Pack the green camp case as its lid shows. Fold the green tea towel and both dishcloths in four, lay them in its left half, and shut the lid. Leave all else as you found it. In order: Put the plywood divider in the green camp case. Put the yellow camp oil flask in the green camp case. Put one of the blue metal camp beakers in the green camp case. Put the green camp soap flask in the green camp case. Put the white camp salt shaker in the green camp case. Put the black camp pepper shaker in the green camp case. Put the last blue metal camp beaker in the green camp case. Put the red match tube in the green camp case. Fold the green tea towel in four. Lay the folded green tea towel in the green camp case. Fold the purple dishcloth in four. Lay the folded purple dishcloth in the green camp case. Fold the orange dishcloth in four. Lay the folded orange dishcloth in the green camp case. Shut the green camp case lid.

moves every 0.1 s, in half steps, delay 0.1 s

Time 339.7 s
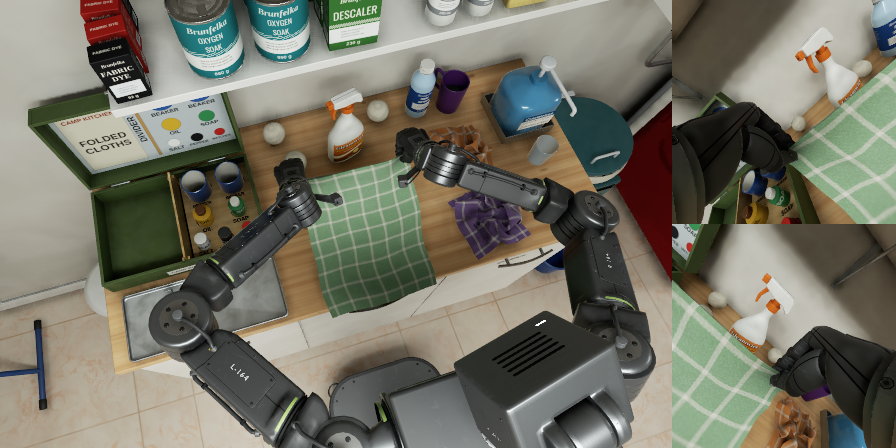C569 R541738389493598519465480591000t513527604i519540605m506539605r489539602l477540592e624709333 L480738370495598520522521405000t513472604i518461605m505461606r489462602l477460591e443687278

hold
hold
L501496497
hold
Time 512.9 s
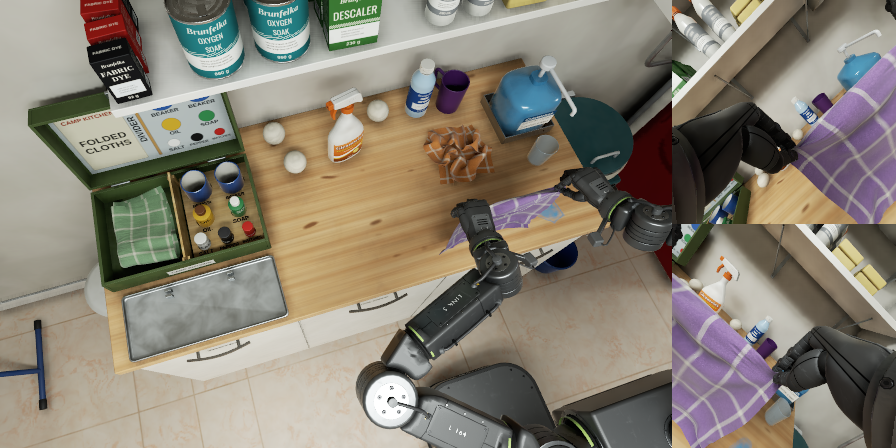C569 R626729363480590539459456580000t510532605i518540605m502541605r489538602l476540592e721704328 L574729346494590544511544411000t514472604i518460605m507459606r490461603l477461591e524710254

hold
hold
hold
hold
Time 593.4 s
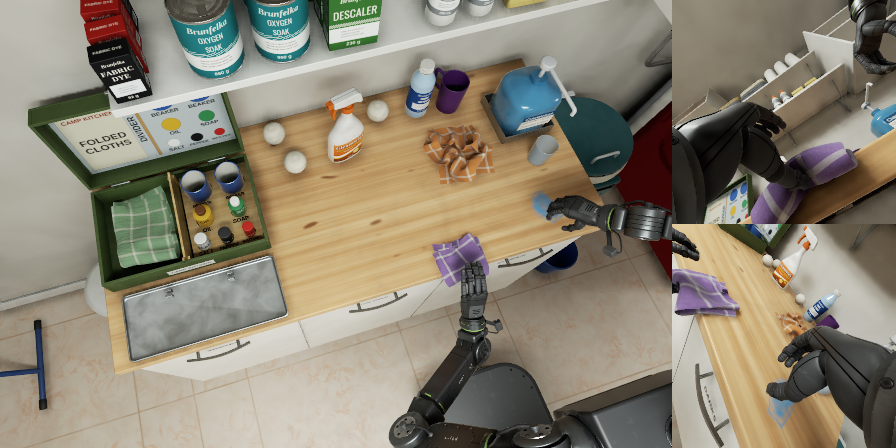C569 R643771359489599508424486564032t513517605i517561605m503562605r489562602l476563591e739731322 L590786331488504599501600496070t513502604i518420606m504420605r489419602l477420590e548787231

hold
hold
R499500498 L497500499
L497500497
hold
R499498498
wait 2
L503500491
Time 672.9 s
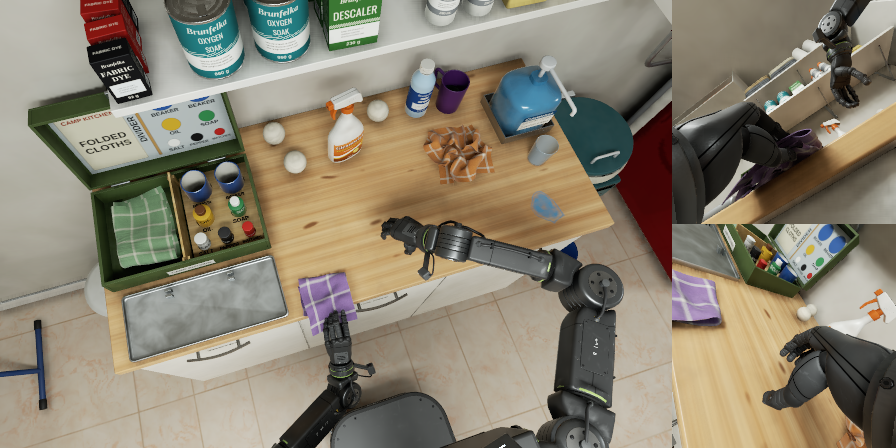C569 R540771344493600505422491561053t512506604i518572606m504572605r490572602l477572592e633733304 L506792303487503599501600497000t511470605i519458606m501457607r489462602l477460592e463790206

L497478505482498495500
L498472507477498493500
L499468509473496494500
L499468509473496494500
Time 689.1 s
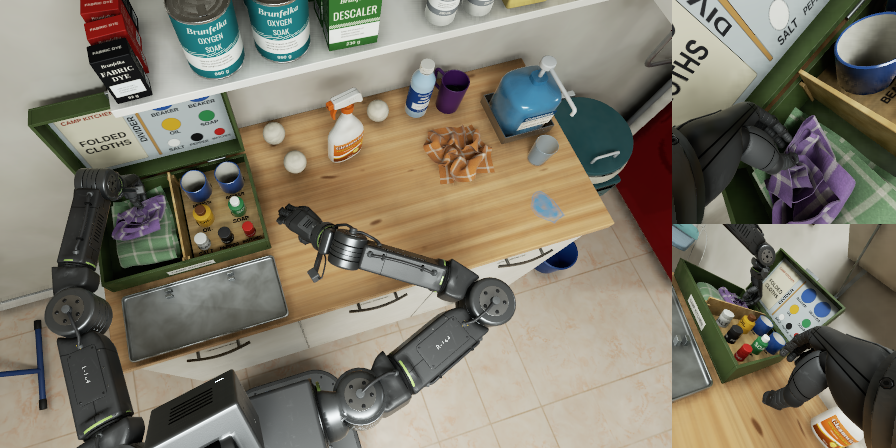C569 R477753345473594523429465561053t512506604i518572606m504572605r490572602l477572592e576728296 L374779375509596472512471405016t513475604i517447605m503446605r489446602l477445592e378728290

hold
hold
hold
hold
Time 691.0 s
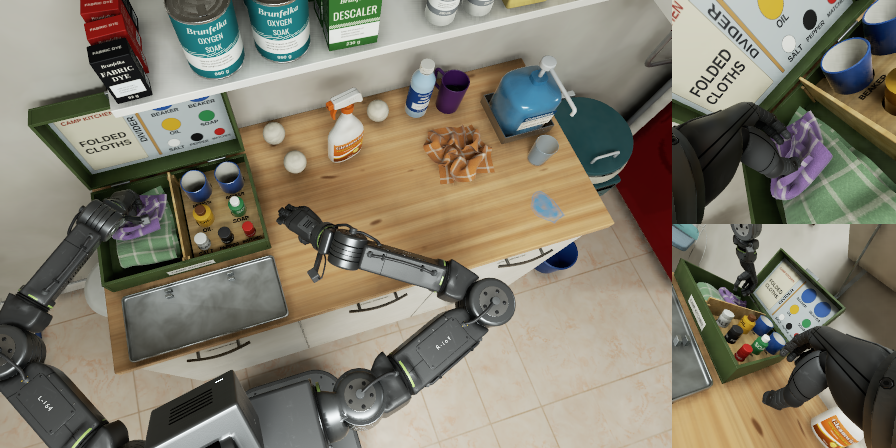C569 R477752345473594523429465561053t512506604i518572606m504572605r490572602l477572592e576728296 L378771362500600498521497402028t513481604i517441605m503440605r489440602l477438592e353720270

L507506477509498501500
hold
hold
hold
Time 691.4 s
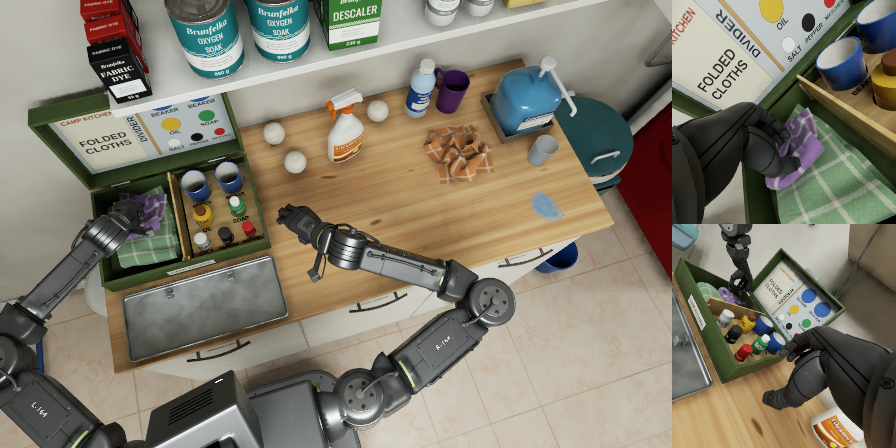C569 R477753345473594523429465561053t512506604i518572606m504572605r490572602l477572592e576728296 L379772358499600503522503403028t513481604i517441605m503440605r489440602l477438592e350721266

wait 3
L499500498
hold
hold
L501502497t500495500i500505500m500505500r500505500l500504500
L503506495t500494499i500504499m500502499l500506500
L503512495t500499500i500502500m500502500r500501500l500501500
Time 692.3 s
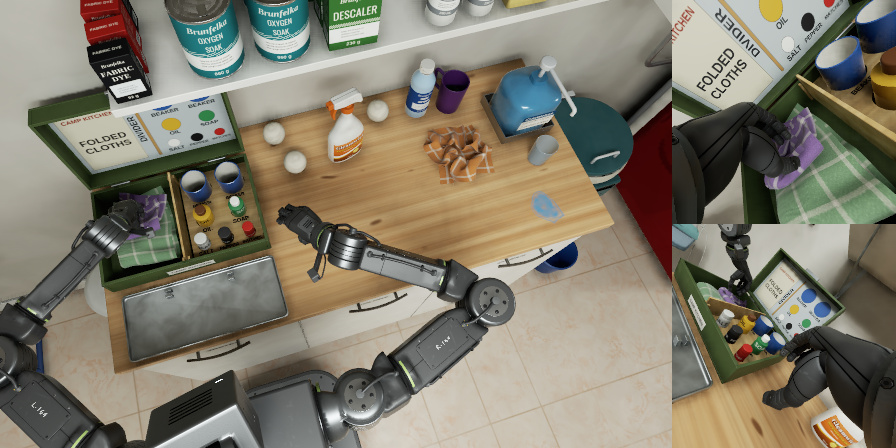C569 R477753345473594523429465561053t512506604i518572606m504572605r490572602l477572592e576728296 L379773358500600503522503403023t513479604i517443605m503443605r489442602l476440592e350721266

L503516495t500498500i500502500m500501500r500502500l500502499
L501520496t501490498i500506499m500503500
L501520496500498500500t500499500i500501500m500501500
L499518498t501492498i500504499m500503499
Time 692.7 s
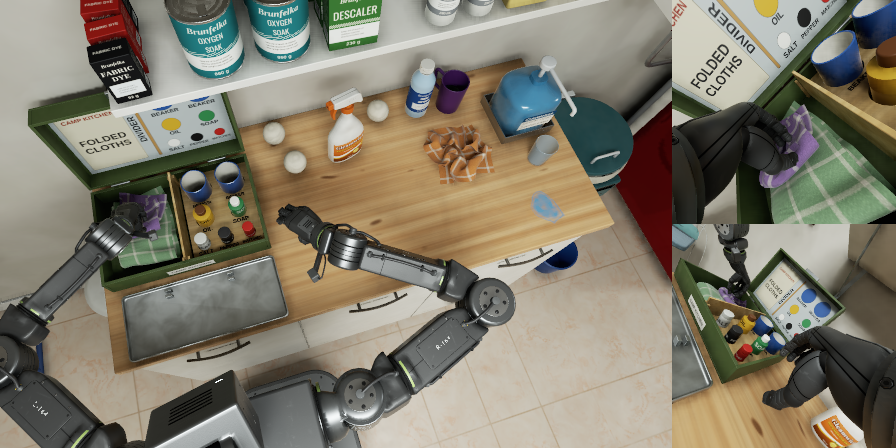C569 R477753345473594523429465561053t512506604i518572606m504572605r490572602l477572592e576728296 L380776357499600503522503403013t513472603i517448605m503445605r489445602l476443591e350722266

L499514498t499504501i500498500m500501500
L499512498i500498500
L499508498i500497501m500499501
hold
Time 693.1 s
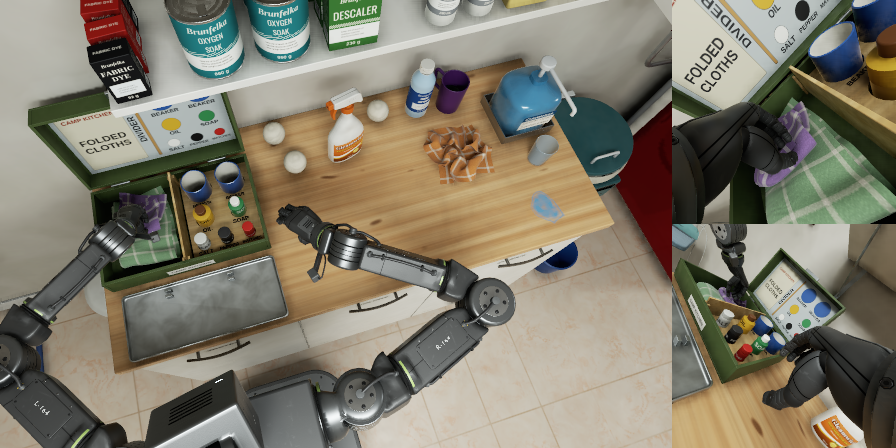C569 R477753345473594523429465561053t512506604i518572606m504572605r490572602l477572592e576728296 L380779357499600503523503403016t513474604i517446605m503446605r489445602l476443591e350724266

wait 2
L501502497t500498500i500503500m500503500r500502500l500502500
L500504500t500496500i500505500m500506500r500505500l500505500
L500506500t500496500i500506500
L500506500t500496501i500506500m500506500r500505500l501504500
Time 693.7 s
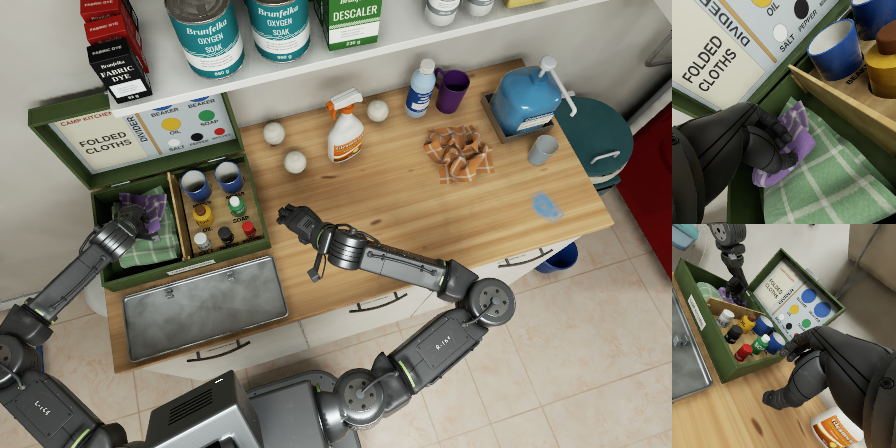C569 R477753345473594523429465561053t512506604i518572606m504572605r490572602l477572592e576728296 L380779357499600503523503403013t513474604i517448606m503448606r489447602l476445591e350724266

Lt500496501i500506500m500506500r500505500l501504500
L499502498t500496500i500506500m500506500r500505500l500504500
Lt500493499i500506499m500506499r500505500l500504500
Lt500493499i500507498m500506499r500505500l500504500
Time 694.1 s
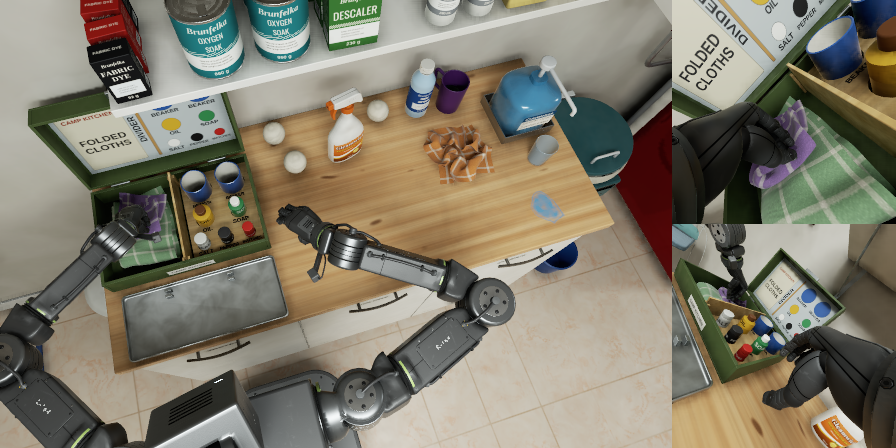C569 R477753345473594523429465561053t512506604i518572606m504572605r490572602l477572592e576728296 L380780358499600503523503403002t513469605i517455606m503455606r489454602l477451591e351725267

Lm500505500r500505500l500504500
Lt500494500r500505500l500504500
Lt500493500i500504499l500504500
Lt501491497m500503498l500505500
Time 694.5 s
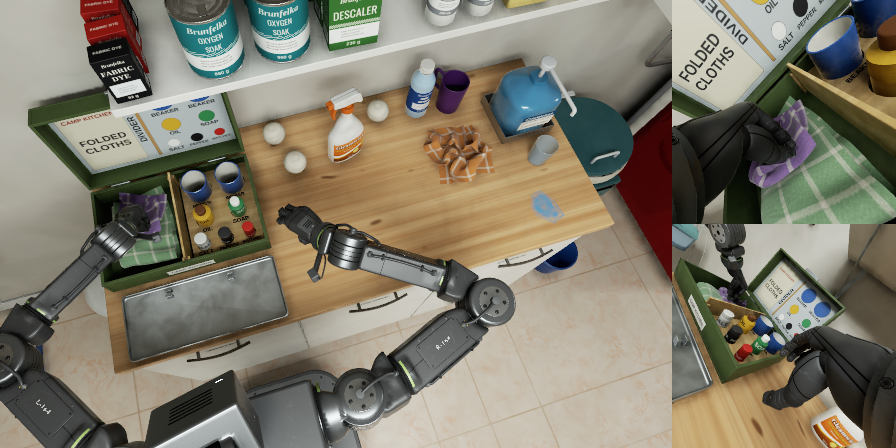C569 R477753345473594523429465561053t512506604i518572606m504572605r490572602l477572592e576728296 L380781358499600503523503403000t512466606i518458605m503460606r489460602l477456591e351725267

Lt502481493i499510496m501506497
Lt503473488i498515493m501508495
Lt503473488i497516493
hold
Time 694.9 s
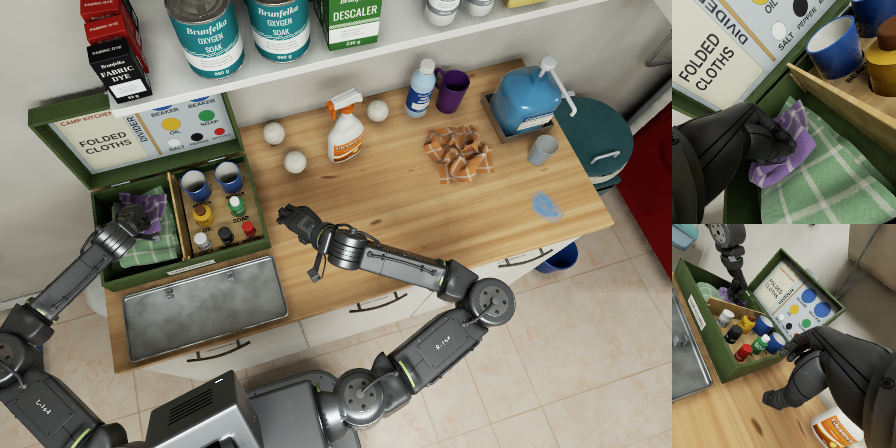C569 R477753345473594523429465561053t512506604i518572606m504572605r490572602l477572592e576728296 L380781358499600503523503403000t512462605i519458606m504461606r489461602l476460591e351725267

Lt503475488
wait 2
L499492496
L501484496503500501500
L501474496
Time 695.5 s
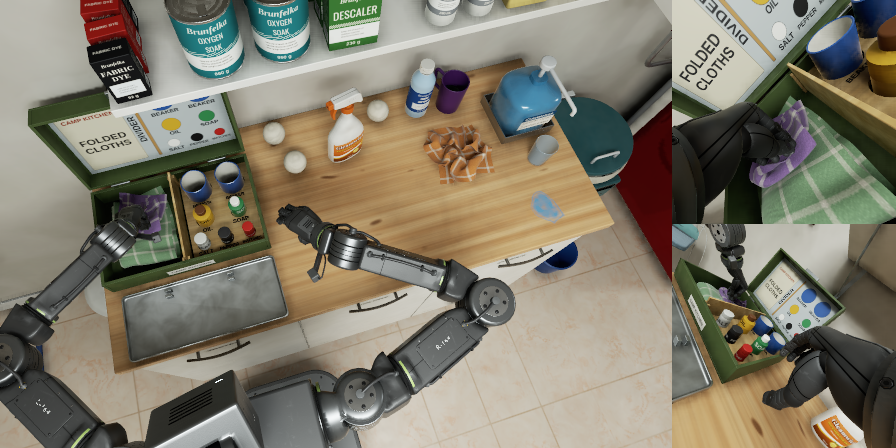C569 R477753345473594523429465561053t512506604i518572606m504572605r490572602l477572592e576728296 L380780358499600503523503403000t513461605i519457606m506462605r489461602l477461591e351725267

L502470493503502501500e499480498
L502466493503502501500e499480496
L501466491504502501500
L501466491506502500500
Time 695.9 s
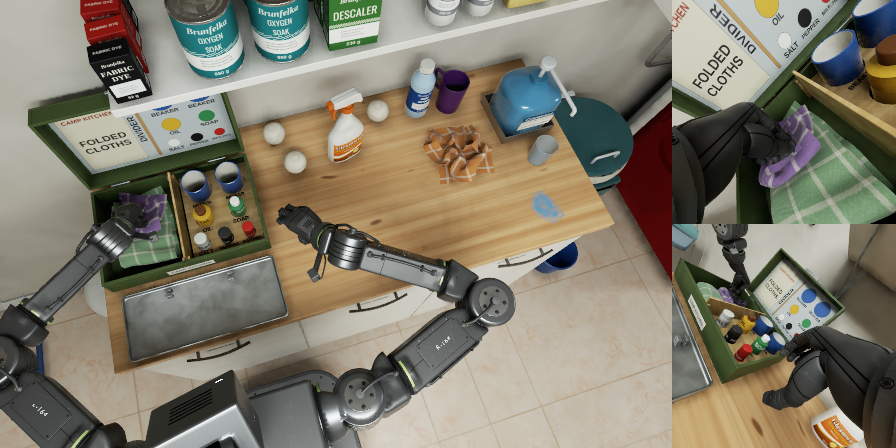C569 R477753345473594523429465561053t512506604i518572606m504572605r490572602l477572592e576728296 L380775357498600505522505403000t513461605i519457606m506462605r489461602l477461591e350722266

L501466491507502502500
L501468491t499502500i499501500m497497500r500496500l500496500
L501472491504502501500t499503499i499500500m497496500
L502478493504502501500
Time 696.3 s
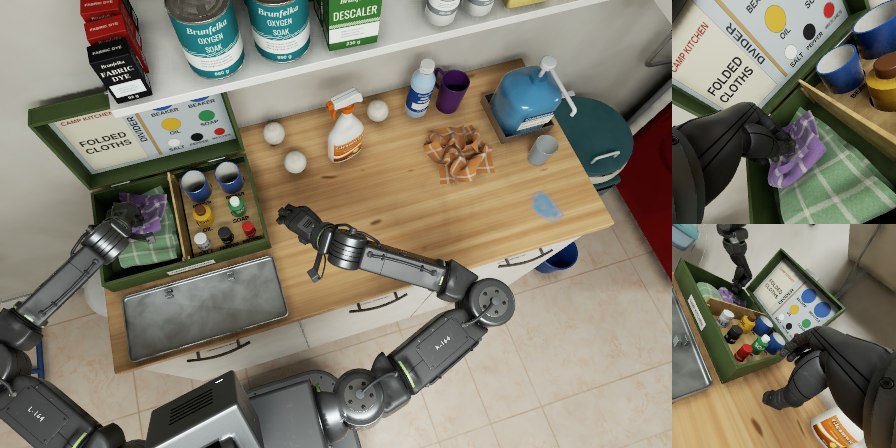C569 R477752345473594523429465561053t512506604i518572606m504572605r490572602l477572592e576729296 L380769356498600508521509403000t513463605i519456606m505461605r489460602l477459591e349720263

L501484496t499500499i500502500
L501490496t500497498i500503499m499499500
Lt500495498i500503499m500501500
hold
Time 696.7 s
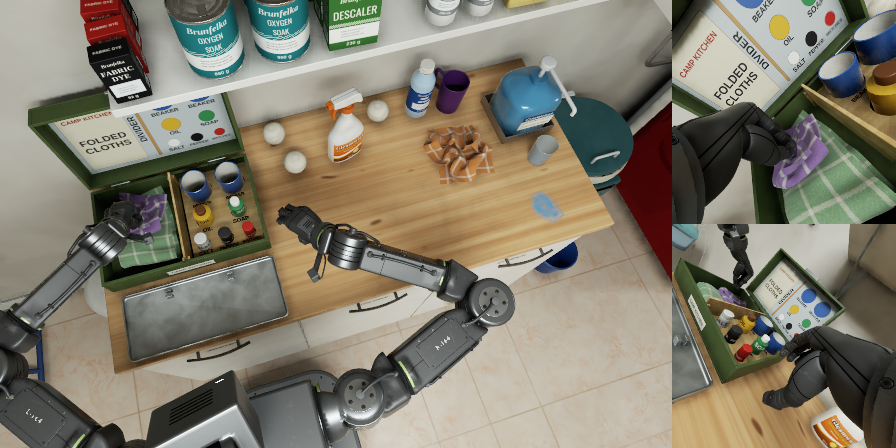C569 R477753345473594523429465561053t512506604i518572606m504572605r490572602l477572592e576729296 L380767355497599510520511403000t512464604i518458606m503458605r489458602l476457591e348719262

hold
L498506501496500499500t501497499i500500499m500499500r500499500l500498500
L499516504489500497500t501504500i501494501m500494500r500494500l499493501
L499528509482498495500t500512501i501486502m500488501r500490500l500490501
L497534511477498495500t500514500i501488500m500488500r500487500l500488500
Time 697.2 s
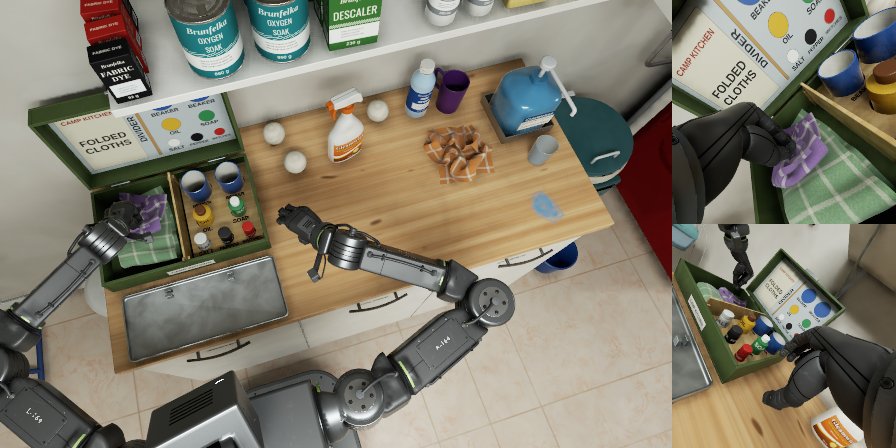C569 R477752345473594523429465561053t512506604i518572606m504572605r490572602l477572592e576729296 L380768356498600508520508402000t511465604i518458605m503457605r489456602l476454592e349719263

L497538509477498495500t500511500i500488500m500491500
L497538509477500495500i499490499l501494499
L498538507482500495500t501502500i499495499
L497534505484500497500
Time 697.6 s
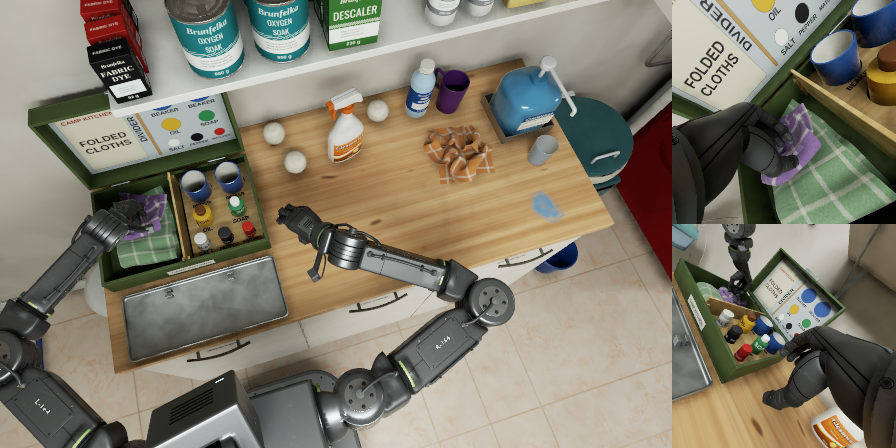C569 R477753345473594523429465561053t512506604i518572606m504572605r490572602l477572592e576729296 L380775357501600494521493403022t512478604i519444606m503444606r489443602l476442592e352721268

L499530503t501499500i499502499e514506517
L498522501
L499516498
L501514497
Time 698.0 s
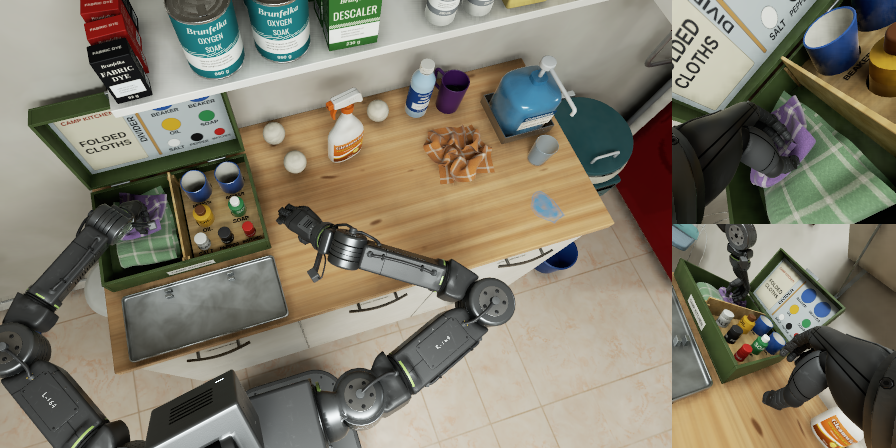C569 R477753345473594523429465561053t512506604i518572606m504572605r490572602l477572592e576728296 L379780358503599486521486403022t513478604i517443605m503444606r489443602l477441591e355723272

L501510497
L499508498
hold
hold
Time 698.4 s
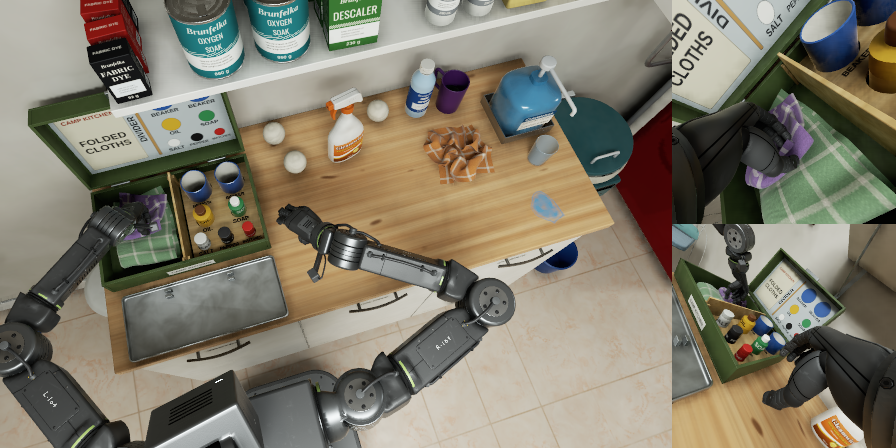C569 R477753345473594523429465561053t512506604i518572606m504572605r490572602l477572592e576728296 L380782358503599487521486403022t513478604i517444605m503444606r489443602l477441591e355724272

hold
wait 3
Lt500498501i500503500m501504500r500504500l500503500
Lt500497501i500505500m501506500r500505500l500505500
Lt500496500r500505500
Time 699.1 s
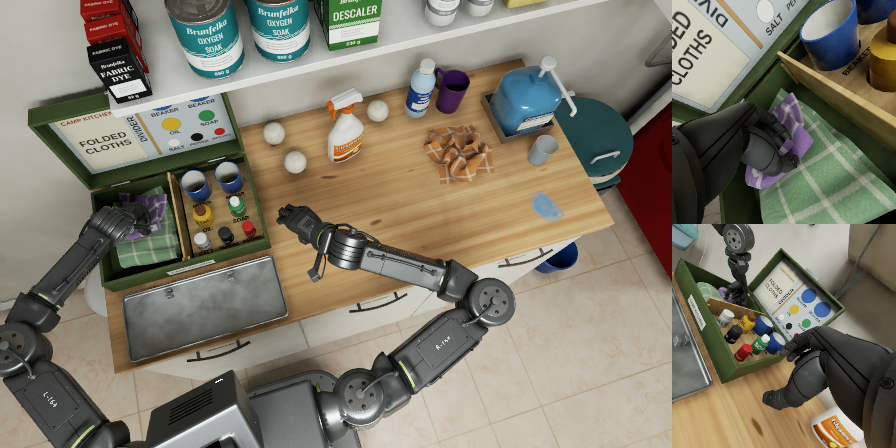C569 R477753345473594523429465561053t512506604i518572606m504572605r490572602l477572592e576728296 L379783358503599487521486403019t513477604i517445605m503446606r489445602l477442591e355724272

Lt500495500i500505500m500506500r500505500l500504500
Lt500495500i500505500m500506500r500505500l500504500
Lt500495500i500505500m500506499r500505500l500504500
Lt500495500i500505500m500506499r500506500l500504500
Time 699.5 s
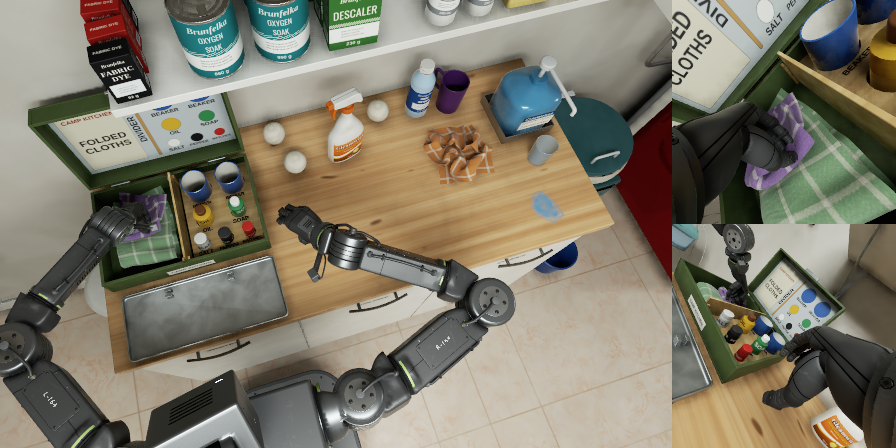C569 R477753345473594523429465561053t512506604i518572606m504572605r490572602l477572592e576728296 L379783358503599487521486403007t513472605i517451605m504453606r489451602l477448591e355724272

Lt500495500i500506500m500506500r500506500l500504500
Lt500495500i500506500r500506500l500504500
Lt500494500i500507499m500505500r501506500l500504500
Lt500493499i500506498l500504500
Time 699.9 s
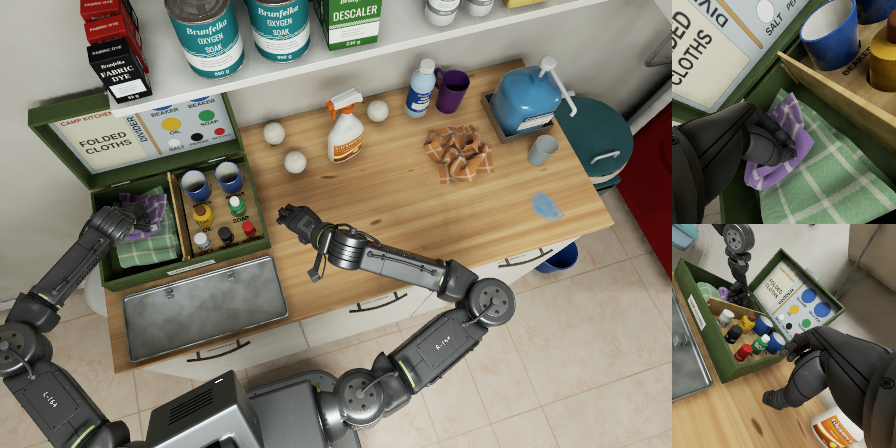C569 R477753345473594523429465561053t512506604i518572606m504572605r490572602l477572592e576728296 L379783358503599487521486403000t513468605i517456606m504459606r489458603l477453591e355724272

Lt500491499l500504500
Lt500488496i500505498m500504498l500506500
Lt501479492i499510496m501507496
Lt503469487i498516493m501509495
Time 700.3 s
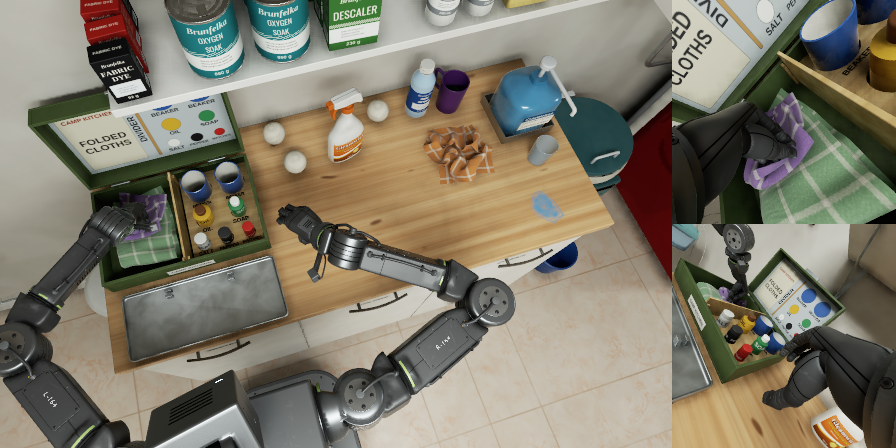C569 R477753345473594523429465561053t512506604i518572606m504572605r490572602l477572592e576728296 L379783358503599487521486403000t513467606i518458605m503460606r490462603l476459592e355724272

hold
hold
hold
Lt504472487
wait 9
L499492496
L497486497
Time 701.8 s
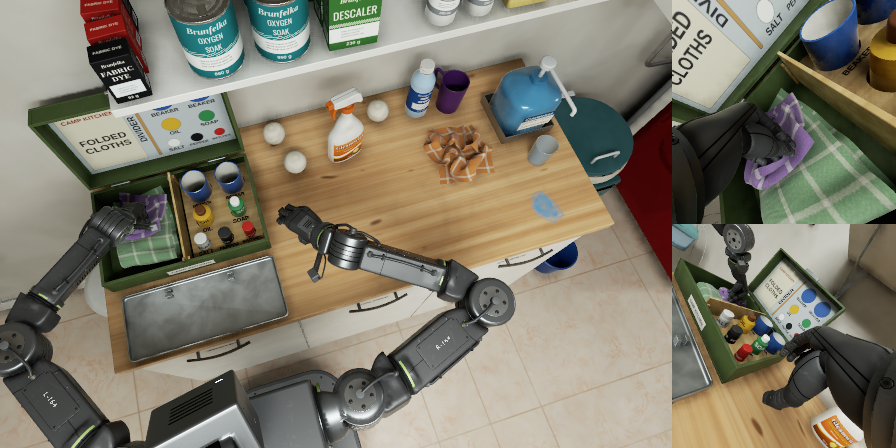C569 R477753345473594523429465561053t512506604i518572606m504572605r490572602l477572592e576728296 L379783358503599487521486403000t512464605i518458605m504460606r490462602l477461591e355724272

L496478499
L494474500500502500500
L490472501
L486472502
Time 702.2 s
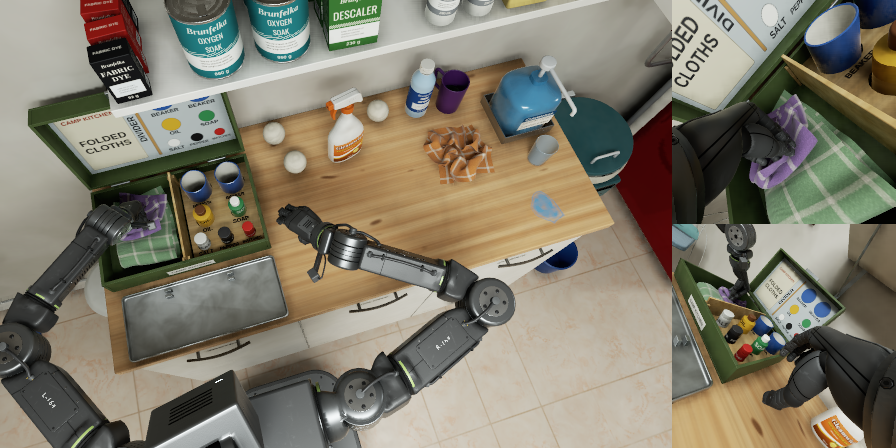C569 R477753345473594523429465561053t512506604i518572606m504572605r490572602l477572592e576728296 L379780359503599487521486403000t512464605i518458605m504460606r490462602l477461591e354723272

L482472504
L480474504500502500500
L481476506
L481478506
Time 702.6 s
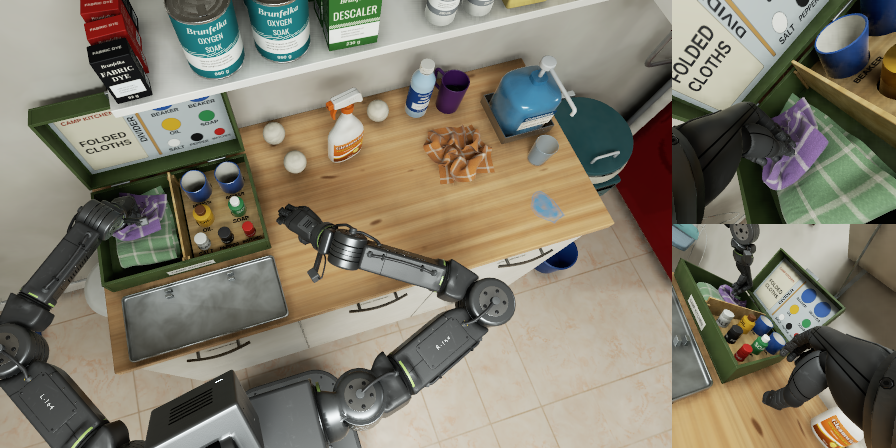C569 R477753345473594523429465561053t512506604i518572606m504572605r490572602l477572592e576728296 L376775359503599486520486403000t512464605i518458605m504460606r490462602l477461591e354721271

L483480506
L484482503
L486486502
L490490501500502500500
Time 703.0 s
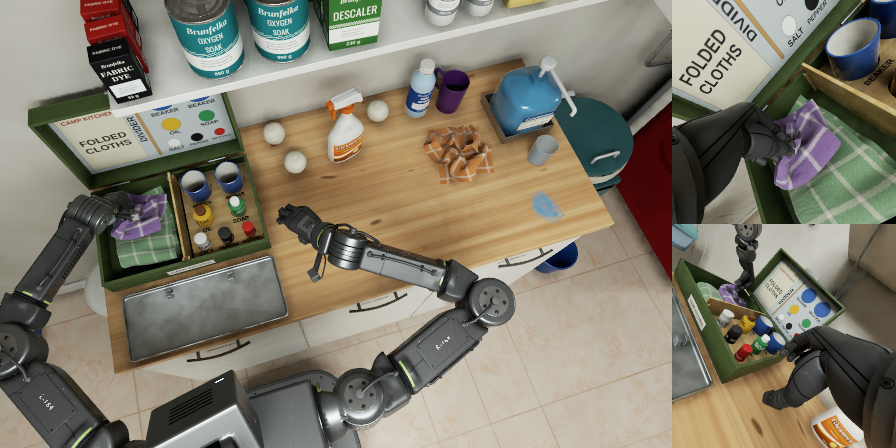C569 R477753345473594523429465561053t512506604i518572606m504572605r490572602l477572592e576728296 L373772361503599486519486403000t512464605i518458605m504460606r490462602l477461591e354720271

hold
L497496499
hold
hold
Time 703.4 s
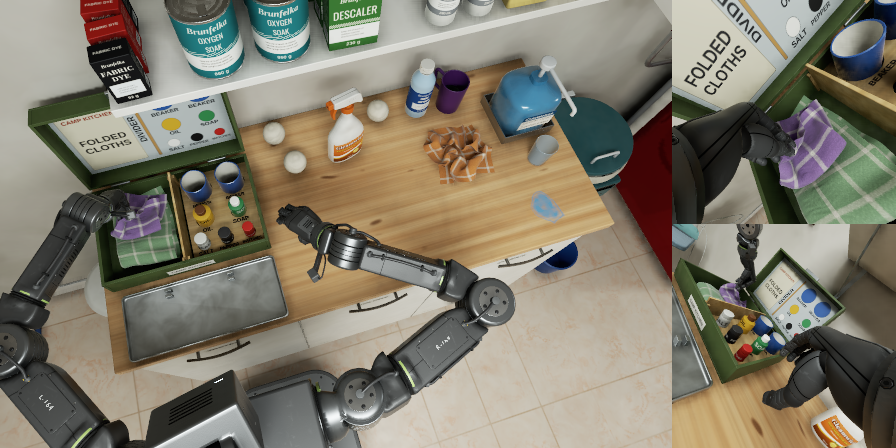C569 R477753345473594523429465561053t512506604i518572606m504572605r490572602l477572592e576728296 L371770361503599486519486403000t512464605i518458605m504460606r490462602l477461591e355720271

L496498501
L492498507
L487500511500502500500
L482500514
L480500517500504500500
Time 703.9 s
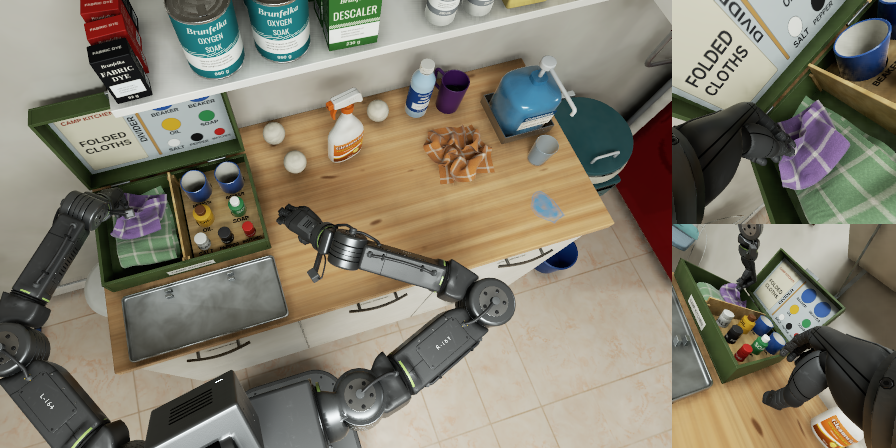C569 R477753345473594523429465561053t512506604i518572606m504572605r490572602l477572592e576728296 L370770363503599486518486403000t512464605i518458605m504460606r490462602l477461591e355720272

L480500517
L480502517
L480504517502502499500
L482506516502504499500
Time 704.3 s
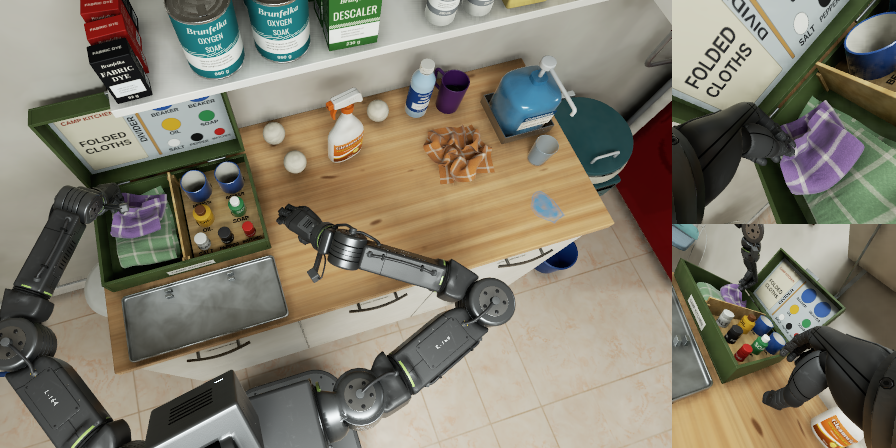C569 R477753345473594523429465561053t512506604i518572606m504572605r490572602l477572592e576728296 L367771366502599486517486402000t512464605i518458605m504460606r490462602l477461591e357722275

L485508518
L485510518501504502500
L485512518
L486510515501504502500
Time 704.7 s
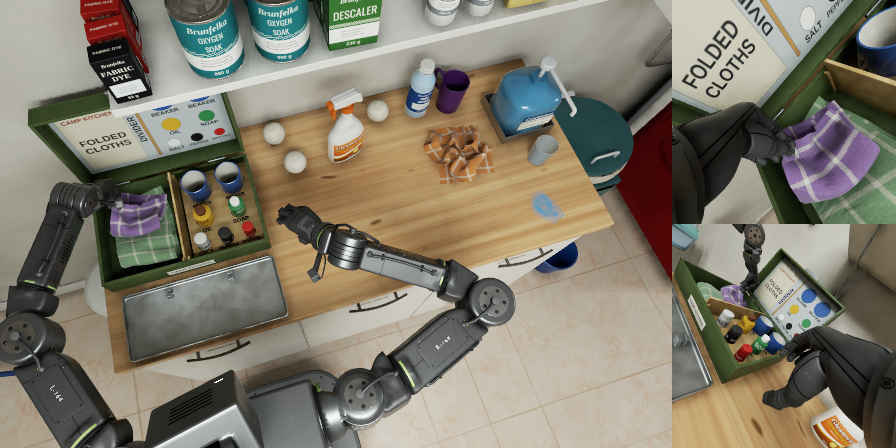C569 R477753345473594523429465561053t512506604i518572606m504572605r490572602l477572592e576728296 L364772370502599486515486402000t512464605i518458605m504460606r490462602l477461591e360723278

L487510513
L490508509
L494506506
hold
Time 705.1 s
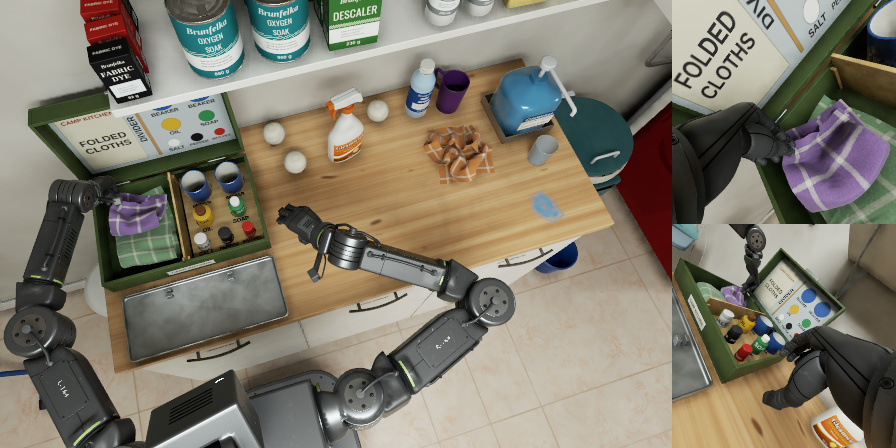C569 R477753345473594523429465561053t512506604i518572606m504572605r490572602l477572592e576728296 L361774373502599486513486402000t512464605i518458605m504460606r490462602l477461591e363725281

hold
hold
hold
L497500499500502500500
L496504501
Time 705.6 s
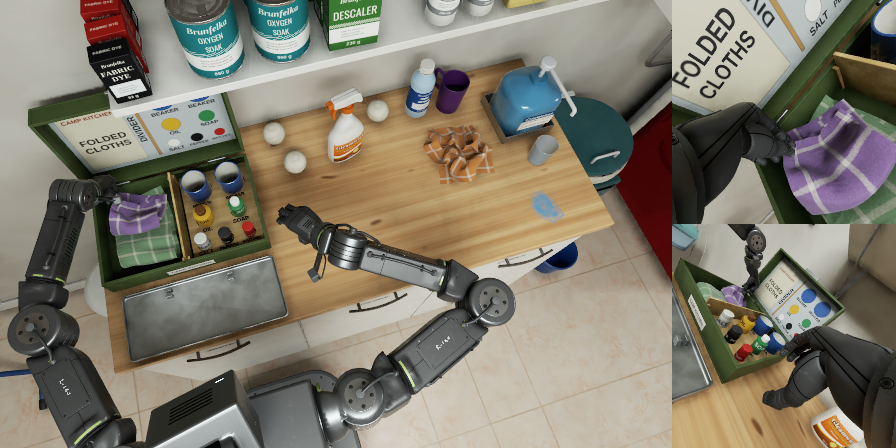C569 R477753345473594523429465561053t512506604i518572606m504572605r490572602l477572592e576728296 L361775373501599486513486402000t512464605i518458605m504460606r490462602l477461591e364726281

L493508504
L492510507
L492512507
L493512504
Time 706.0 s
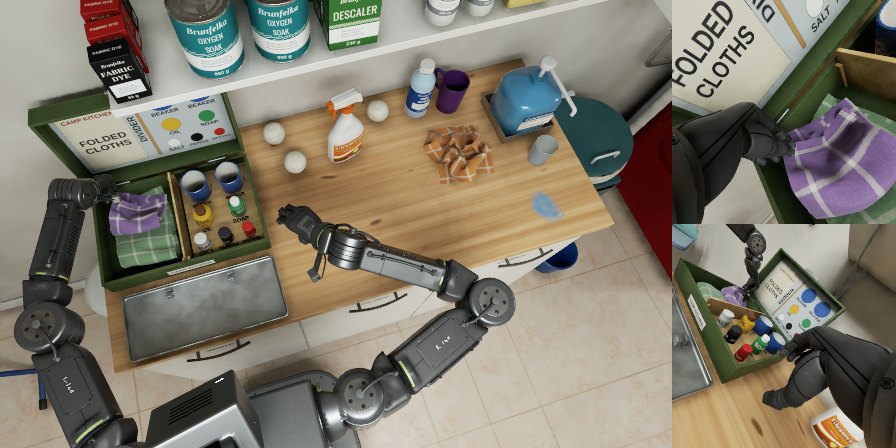C569 R477753345473594523429465561053t512506604i518572606m504572605r490572602l477572592e576728296 L359776375501599486512486402000t512464605i518458605m504460606r490462602l477461591e366727283

L495512504
L495510504
L496510501
L498506501
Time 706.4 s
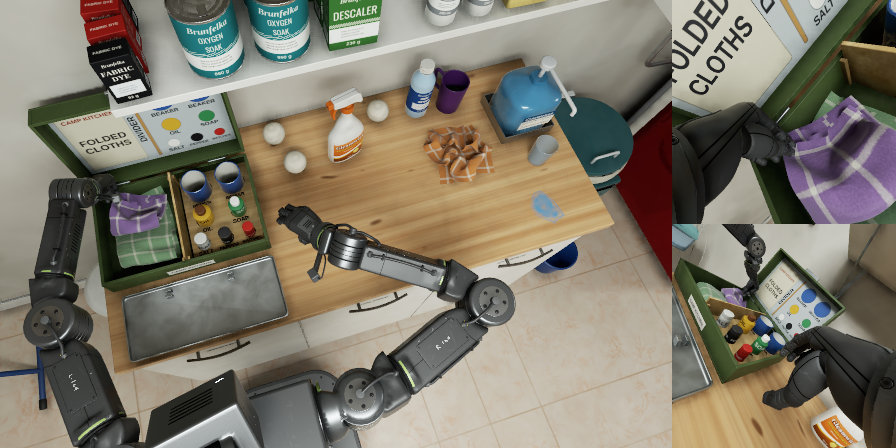C569 R477753345473594523429465561053t512506604i518572606m504572605r490572602l477572592e576728296 L358779376502599486512486402000t512464605i518458605m504460606r490462602l477461591e369728285

L499504498
L499500496
hold
hold
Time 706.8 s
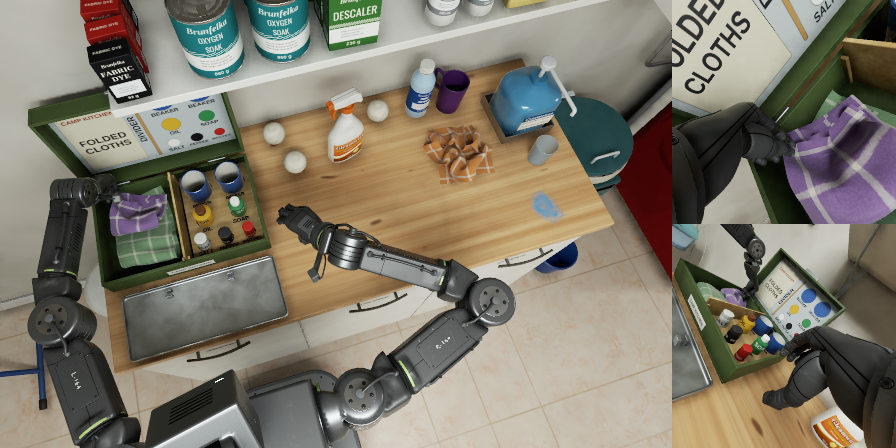C569 R477753345473594523429465561053t512506604i518572606m504572605r490572602l477572592e576728296 L358780376501599486512486402000t512464605i518458605m504460606r490462602l477461591e370729286

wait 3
L500498494
hold
hold
L501498496
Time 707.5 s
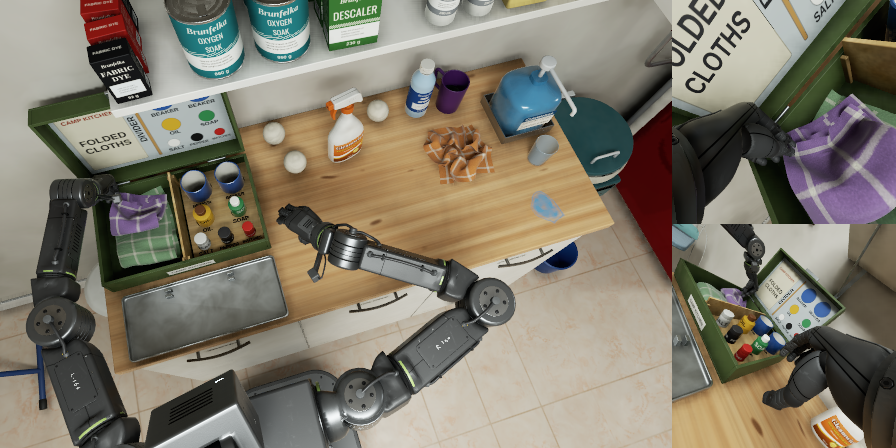C569 R477753345473594523429465561053t512506604i518572606m504572605r490572602l477572592e576728296 L358780376501599486512486402000t512464605i518458605m504460606r490462602l477461591e370729285

hold
Lt504473488l500499500
Lt503481492i499509496m500503497r499497500l499496501
Lt501497497i500498499m500494498r499491500l499490501
L500498494t501509499i500490500m500489499r500488500l500487500
Lt500512499i499487500m500488499r500491500l501489500
Lt500514500i499490500m500490500r500493500l501494500
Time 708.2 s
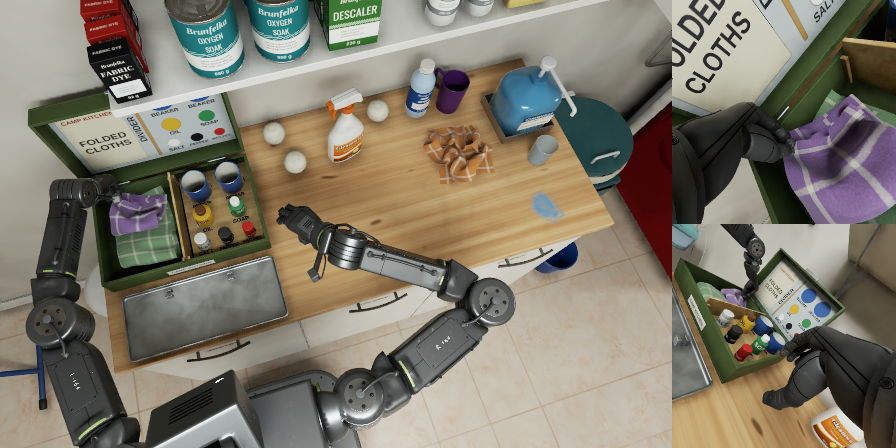C569 R477753345473594523429465561053t512506604i518572606m504572605r490572602l477572592e576728296 L358779376501599486512486402000t513464604i518454605m504455605r489454602l476452592e369729285

Lt500506500i499497500m500491501l501497500
Li500501500m500492502
Lt500499501
L503500497m499493502
